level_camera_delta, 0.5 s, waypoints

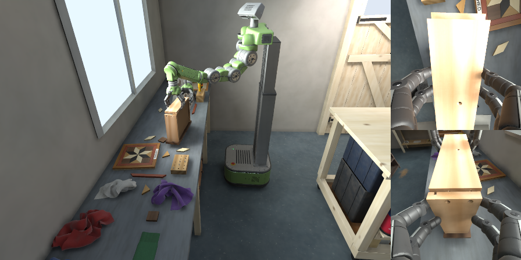R -115 697 1605, -21 53 -82, -97 0 24, 76, tips 18 -48 146, 18 44 147, -18 36 146, -18 -35 146. L -164 653 1413, 1 100 -4, -97 2 25, 73, tips 19 46 146, 18 -43 146, -18 -43 147, -18 46 146. Base. Camera 1729, -2 51 86, 100 5 0

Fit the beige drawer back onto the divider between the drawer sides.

R500500500500500500484t500504500i500493499m500500500r500500500 L500502500500500500485t500469494i500549484m500549483r500448482
